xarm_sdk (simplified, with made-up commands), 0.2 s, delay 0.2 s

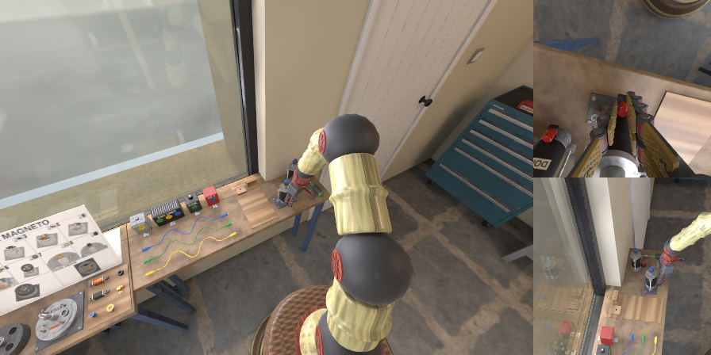R 604 -93 64, 14 9 -99, -51 86 0, 14. Camera 54 171 952, 63 -16 -76, -24 -97 0
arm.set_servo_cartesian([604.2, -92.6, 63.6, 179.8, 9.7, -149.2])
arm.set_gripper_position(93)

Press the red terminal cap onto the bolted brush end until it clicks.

arm.set_servo_cartesian([603.9, -93.0, 50.1, 179.8, 9.8, -149.2])
arm.set_gripper_position(159)
